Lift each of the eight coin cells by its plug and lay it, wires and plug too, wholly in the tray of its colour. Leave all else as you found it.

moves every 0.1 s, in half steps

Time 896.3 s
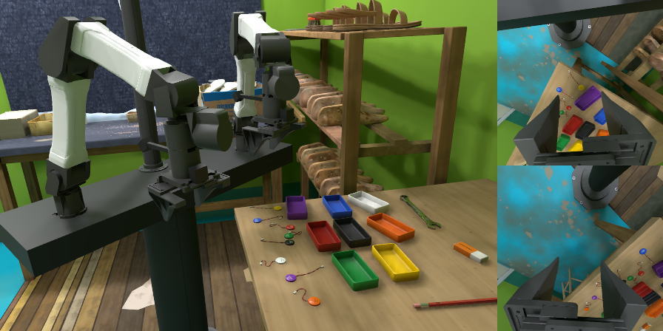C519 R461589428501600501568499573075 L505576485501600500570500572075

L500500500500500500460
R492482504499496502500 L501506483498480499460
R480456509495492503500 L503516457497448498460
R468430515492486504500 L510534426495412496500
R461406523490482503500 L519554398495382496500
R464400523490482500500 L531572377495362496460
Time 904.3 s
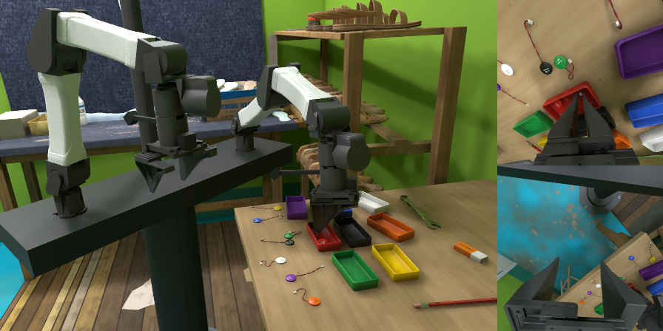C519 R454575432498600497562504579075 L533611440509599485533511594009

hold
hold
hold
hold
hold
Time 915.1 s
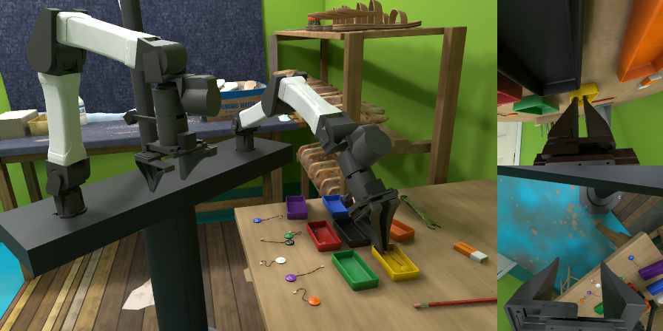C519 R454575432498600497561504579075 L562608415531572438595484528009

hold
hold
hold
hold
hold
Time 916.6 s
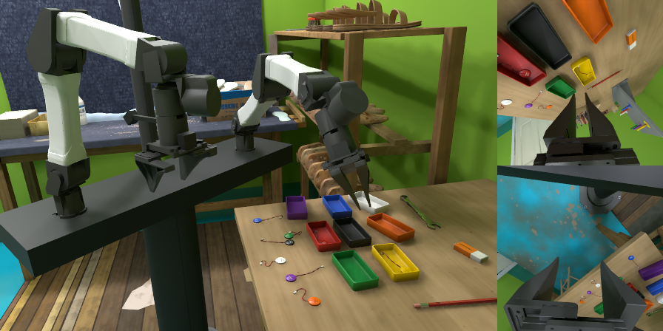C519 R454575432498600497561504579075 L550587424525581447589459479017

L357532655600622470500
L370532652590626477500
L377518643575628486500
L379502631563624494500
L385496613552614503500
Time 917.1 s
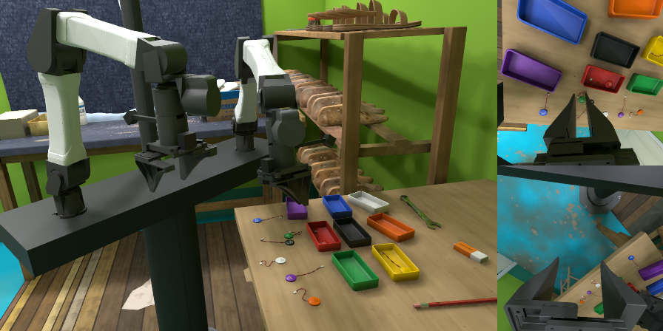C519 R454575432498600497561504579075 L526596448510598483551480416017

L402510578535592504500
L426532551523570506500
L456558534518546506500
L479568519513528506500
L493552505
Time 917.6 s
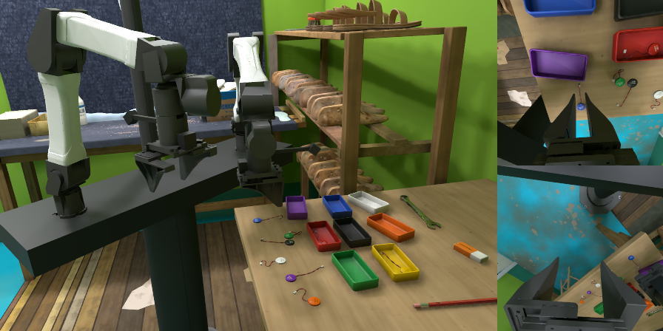C519 R454575432498600497561504579075 L513602460503600499513499401017

L498542499503508502500
hold
hold
L498522503
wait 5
L502534507506502499500
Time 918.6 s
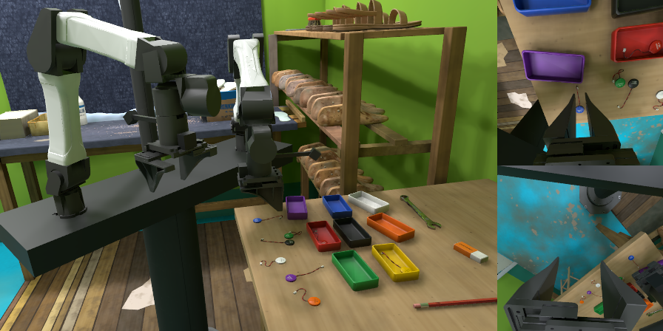C519 R454575432498600497561504579075 L513604460503600499511498401017

L507546511505502497500
L507556513
L506560515
L506554512505502497500
L505546504
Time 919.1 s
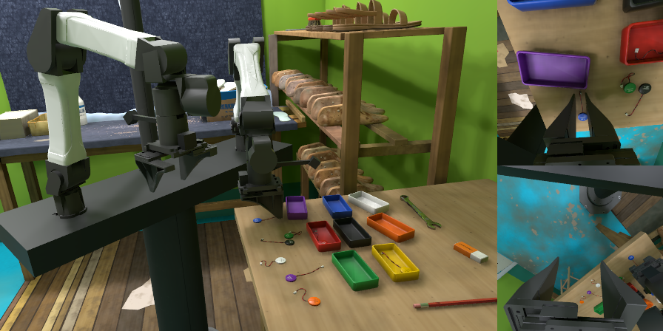C519 R454575432498600497561504579075 L513610461503600500511500401017

L502540501503502500500
L499536502
hold
L498530506504502501483
hold
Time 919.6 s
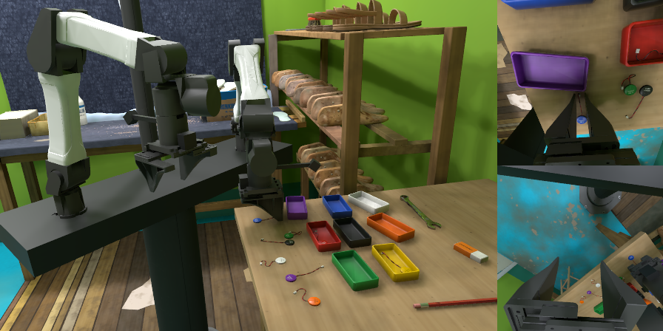C519 R454575432498600497561504579075 L513612461504600500511499401005

L499530507
hold
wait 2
L495484506502492501500
L489440507500480500500
L478400508499466502500
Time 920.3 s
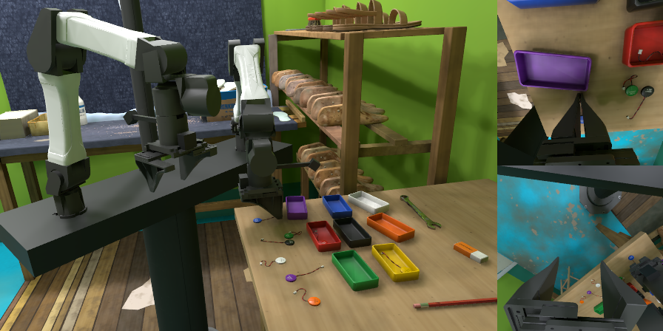C519 R454575432498600497561504579075 L513611461503600500512500401003

L472364503496452502500
L481342495486436499500
L501342498481418498500
L541392509484396498500
L582450519487378500500
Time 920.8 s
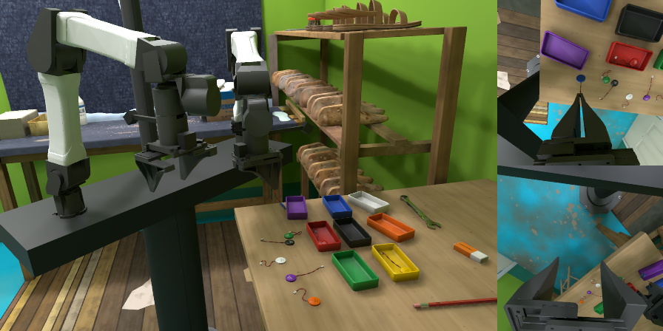C519 R454575432498600497561504579075 L512590458504600494544492410003

L619490527488364503500
L643510532486358504500
L647518527487360507500
L637518517483370509500
L615512509484388508500
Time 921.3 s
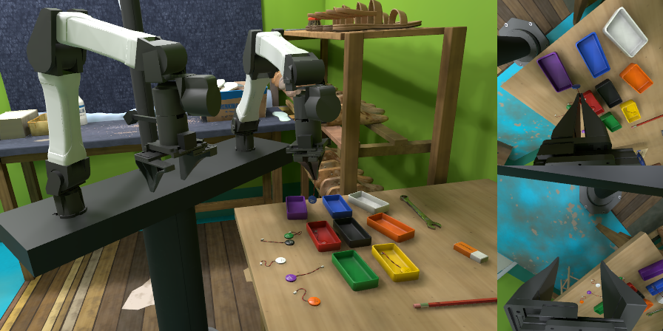C519 R454575432498600497561504579075 L539588463509599489596489474003

L593510512487408507500
L565510508491432508500
L539512505495454509500
L516514500498472509500
L501514498
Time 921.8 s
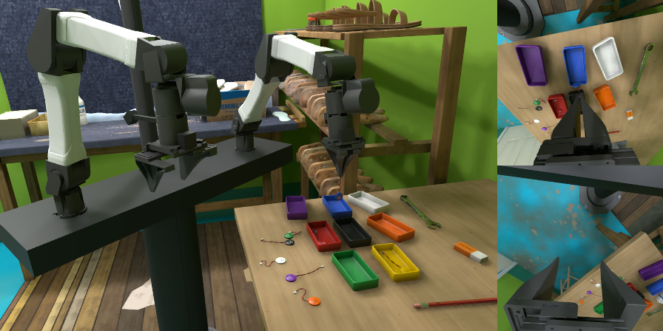C519 R454575432498600497561504579075 L551587465512598486599490508003

hold
hold
hold
hold
hold
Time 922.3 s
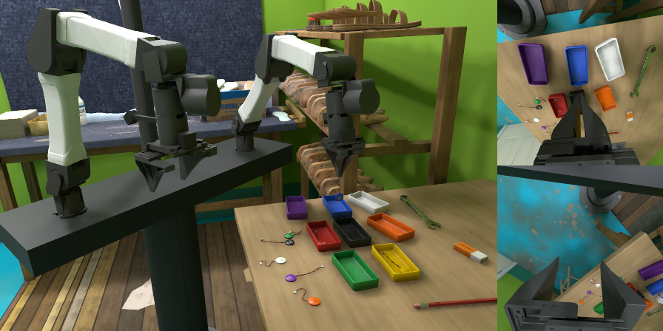C519 R454575432498600497561504579075 L551588465511598486599491511003

L497528498508498506500
L495542496514498508500
L498556493517498511500
L501558496517498511500
L505534504511500506500
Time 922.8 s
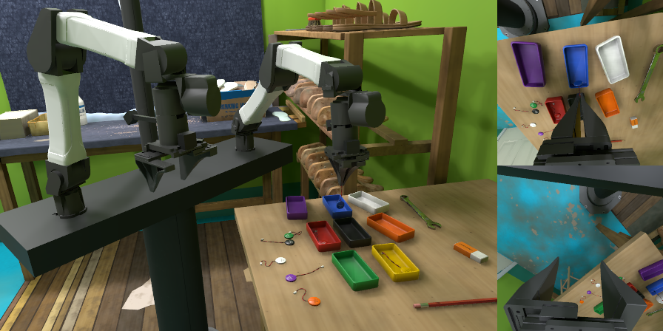C519 R454575432498600497561504579075 L551594463508599491599493511003

L509506515502502501500
L508500535500502497500
L507512556500502497500
L506524566502502497500
L508534560500500497500
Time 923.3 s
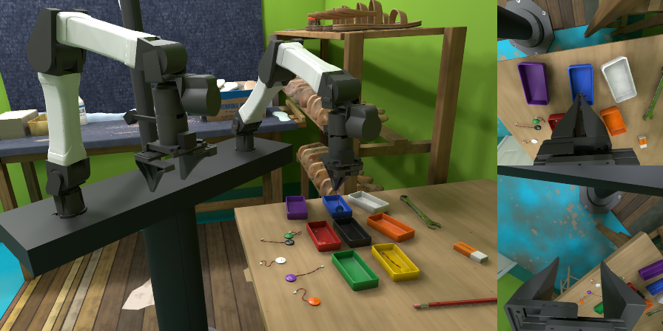C519 R454575432498600497561504579075 L550599473505600498599496510003

L508558545503502500500
L506578531506502502500
L509568512506502502500
L514550496503502500500
hold
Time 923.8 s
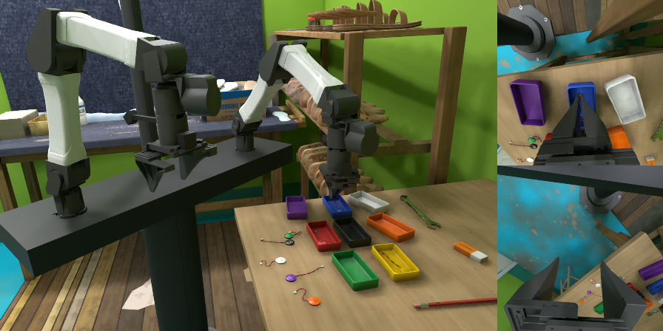C519 R454575432498600497561504579075 L550609478503600501599497510003

L511526496501502498510
L512514494500502497507
hold
hold
hold
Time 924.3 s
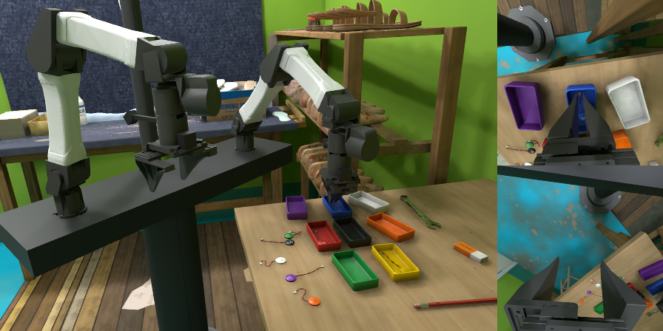C519 R454575432498600497561504579075 L550610478503600502599497510009

hold
hold
L506470502
L502434504498502499500
L493398492494508501500
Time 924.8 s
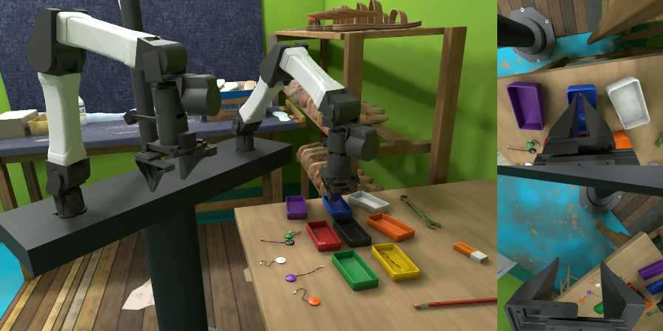C519 R454575432498600497561504579075 L549609478502600503600498510009

L483376474489514501508
L451396446486526504500
L417440424487540510500
L380480403487552510500
L362506391486558512500
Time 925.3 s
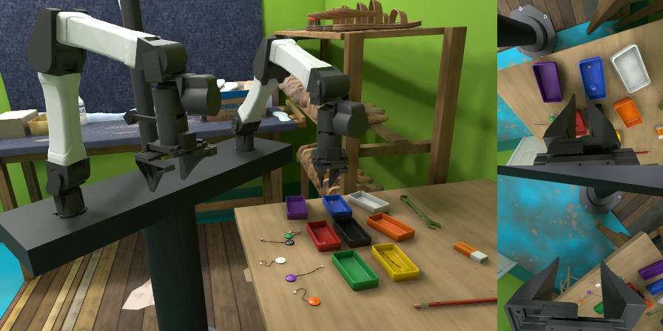C519 R454575432498600497561504579075 L540596467501600495600499493017

L361516385484560510500
L368522386481558508500
L374524388479556507500
L376524392478556505500
L379526389478552503500
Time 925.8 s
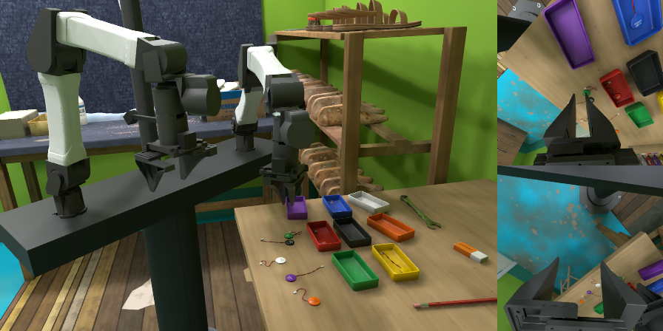C519 R454575432498600497561504579075 L515597448494599485591499460017

L385532394478548503500
L407552421483538502500
L434570455493528502500
L464570481
L485562493
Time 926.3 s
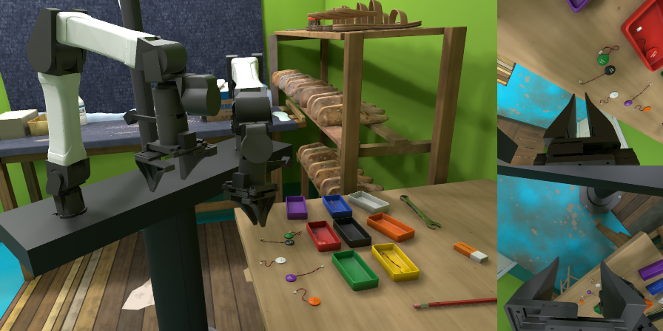C519 R454575432498600497561504579075 L500603436490597477582495443017

hold
L500538503
hold
L500528503
hold
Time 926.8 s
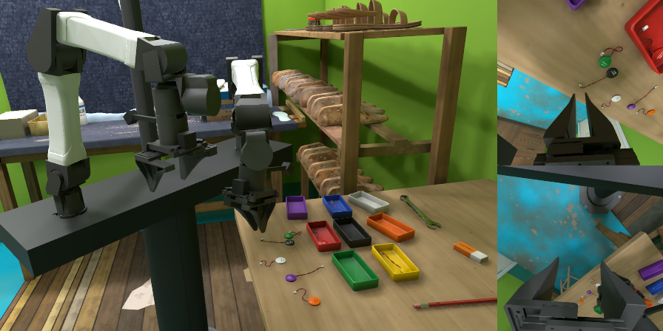C519 R454575432498600497561504579075 L500605436490597477582495442017

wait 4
L508534516511502496500
L517544524516500492500
L519554518515500491500
L520558511510500490500
L516550502
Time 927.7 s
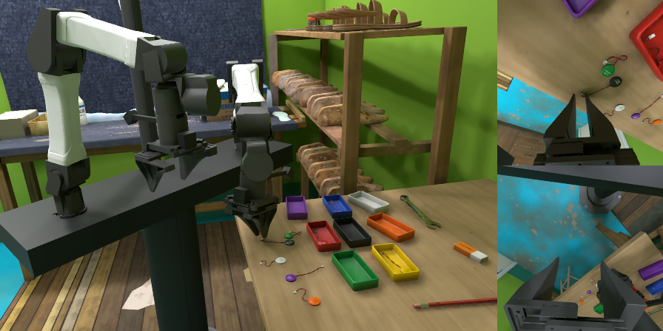C519 R454575432498600497561504579075 L501610438492598482582496442017

L513538500504500495500
L510536500504500498500
L508540506507500498500
L508544509508500499500
L509548512
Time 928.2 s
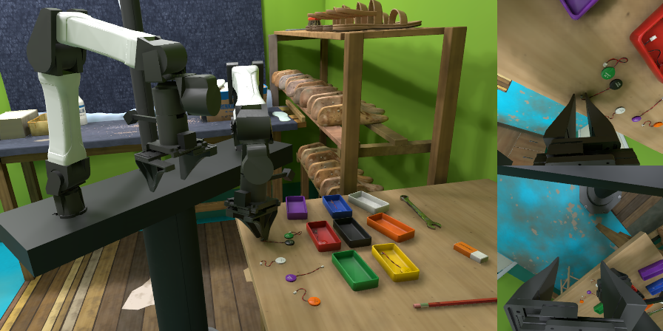C519 R454575432498600497561504579075 L501611438493598482582495442017

L509548512510500497500
L509548512510500497482
hold
hold
hold
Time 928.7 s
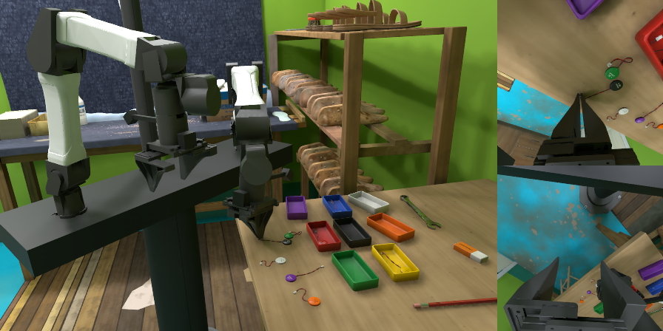C519 R454575432498600497561504579075 L500611439492598484581497442003

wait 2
L516490500499490494500
L515436494492478494500
L521394493485460493500
L527358491479442494500
L544332486472422496500
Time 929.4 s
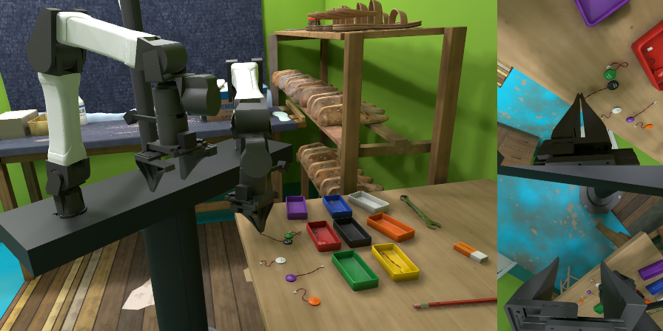C519 R454575432498600497561504579075 L502605439496598482589495454003

L562330483467402500500
L583380489477384507500
L597444506489370514500
L606490517497360523500
L608516524502356530500
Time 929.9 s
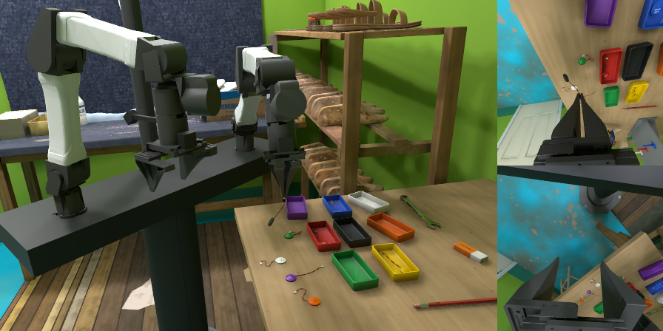C519 R454575432498600497561504579075 L515586436507594468600496509003

L607534523500354533500
L606532515496356535500
L605504512487358533500
L605474509479364529500
L598468508477378525500
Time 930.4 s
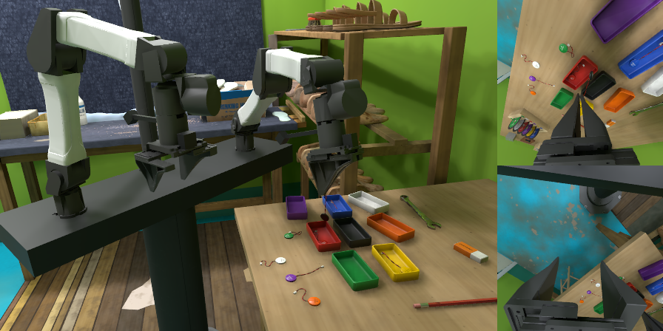C519 R454575432498600497561504579075 L538587440514595472556515581003

L585470509479394519500
L563472507483420515500
L546470500485442509500
hold
hold
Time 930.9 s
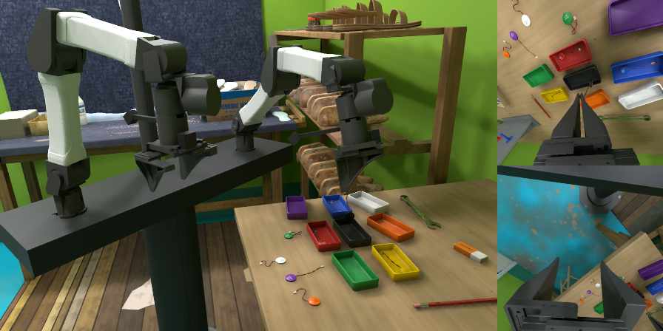C519 R454575432498600497561504579075 L548588442517595474518523596003

L505470494491488498500
hold
L504472495
hold
hold
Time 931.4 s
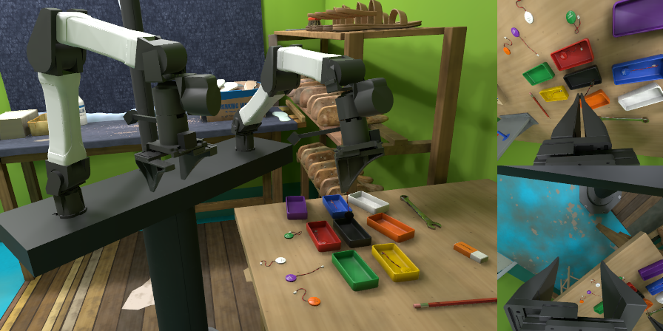C519 R454575432498600497561504579075 L548588442517595474515524596003

hold
hold
hold
hold
hold
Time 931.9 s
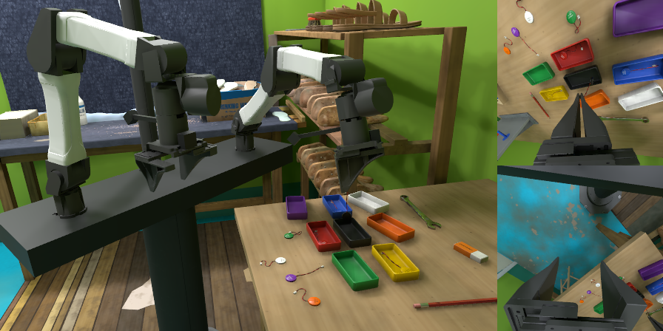C519 R454575432498600497561504579075 L548588442517595474515524596003

L502484491492498494500
L498496486489498494500
L496508489
L497516490491498495500
L501534483494498495500
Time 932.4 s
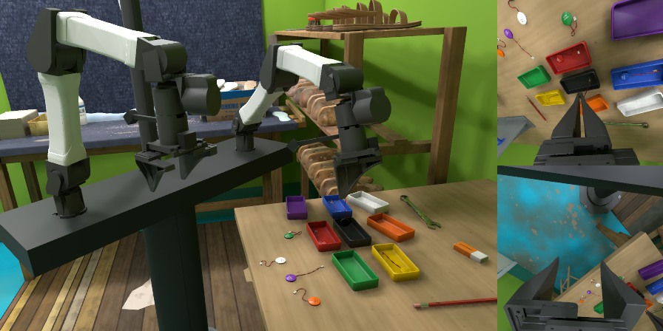C519 R454575432498600497561504579075 L547593443517595475515523596003

L506546469
L514544447486498492500
L519550431482498491500
L521570428485500493500
L522582431
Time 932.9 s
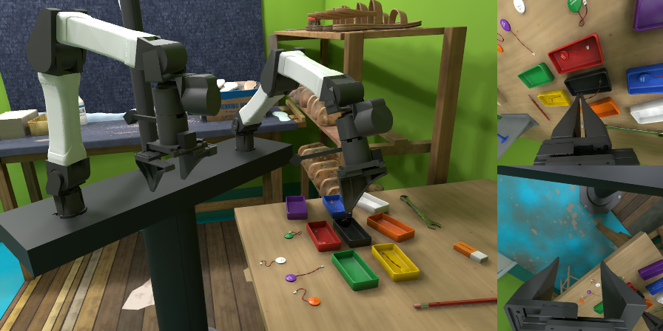C519 R454575432498600497561504579075 L549599436520593468516529594003

L523582442491498495500
L521576458
L513562474497500498500
L510546485500502497500
L508530486
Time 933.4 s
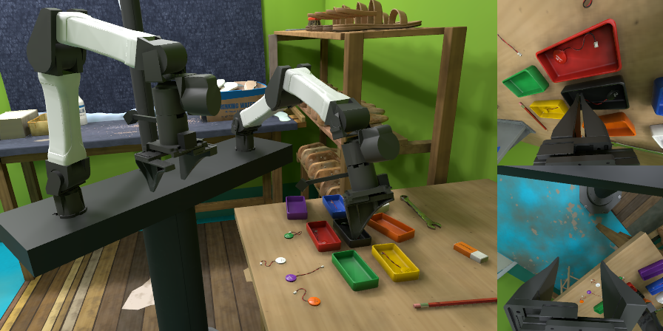C519 R454575432498600497561504579075 L552611431521592467516530594003

L507516488498502496510
L506514489498502496507
hold
L504518495501502498500
hold
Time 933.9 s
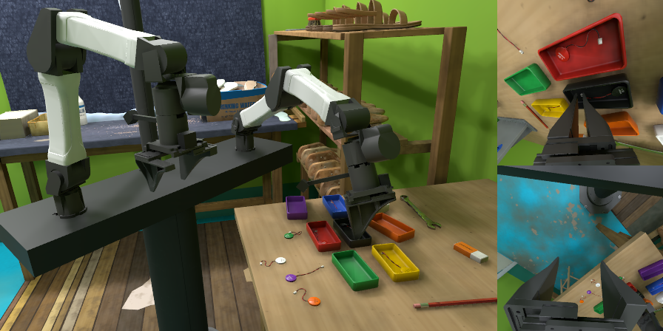C519 R454575432498600497561504579075 L552610430521591466516531594009

hold
hold
hold
hold
hold
